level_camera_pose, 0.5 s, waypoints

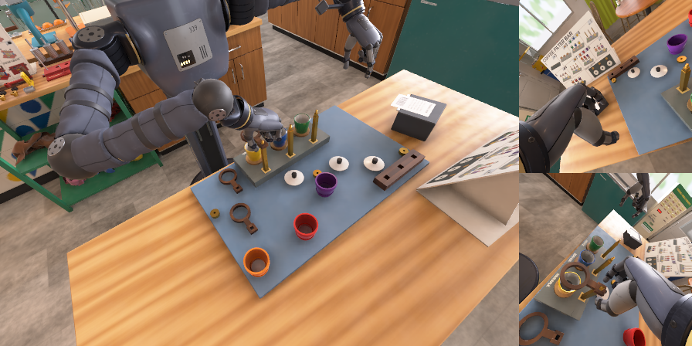R -34 437 451, 0 100 3, 81 -2 59, 21, tips 15 22 124, 15 72 125, 6 44 73, -10 41 63, -22 40 58. L 257 394 695, 0 100 0, -62 0 79, 41, tips 15 -8 124, 15 -85 126, 7 -44 74, -10 -41 66, -21 -39 59. Base. Camera 589, -8 78 62, 99 10 0
R492609363500600503581498559021t500500500i500500500m500500500r500500500l500500500 L564599424500600500438500579041t500500500i500500500m500500500r500500500l500500500 B500500500

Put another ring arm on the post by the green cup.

R489594353500600503581498559021r500499502l500500501 Lt500499500m500500499r500500499 B501500500
